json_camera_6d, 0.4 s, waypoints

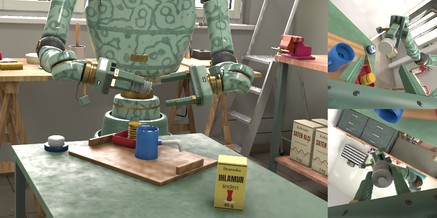R -72 -68 1487, 96 24 14, -24 46 85, 38. L 10 -51 1513, -98 17 -5, -17 -81 56, 75. Base. Camera 466, 6 -97 -22
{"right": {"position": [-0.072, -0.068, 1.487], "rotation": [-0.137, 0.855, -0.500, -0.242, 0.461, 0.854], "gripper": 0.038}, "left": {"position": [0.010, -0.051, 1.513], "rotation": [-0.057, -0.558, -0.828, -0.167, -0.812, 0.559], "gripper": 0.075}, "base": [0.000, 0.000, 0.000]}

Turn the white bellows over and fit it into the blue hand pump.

{"right": {"position": [-0.047, -0.070, 1.486], "rotation": [0.004, 0.911, -0.413, -0.095, 0.412, 0.906], "gripper": 0.033}, "left": {"position": [0.026, -0.064, 1.500], "rotation": [0.103, -0.629, -0.770, -0.031, -0.776, 0.630], "gripper": 0.075}, "base": [0.000, 0.000, 0.000]}
